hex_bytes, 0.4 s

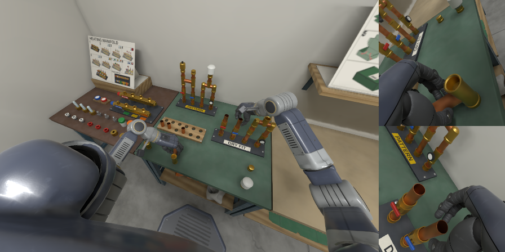R 258 475 424, 0 100 1, -14 -1 99, 31, tips 15 24 124, 24 70 125, 7 70 125, -10 40 62, -22 40 57. L -77 605 314, 17 99 -1, -98 17 3, 18, tips 15 -31 123, 24 -63 125, 7 -64 125, -10 -41 61, -21 -40 55. Base. Head 22 51. Camera 1445, 0 77 63, 100 0 0

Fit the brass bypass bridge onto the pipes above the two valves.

7F97E06B78017FF7F2AA48008008008008008008008008008018018107FA80180D7BB72E6B68007EA758F8F8007F27FF8008008008008008008017F47D77FA7F87E2800800800800800
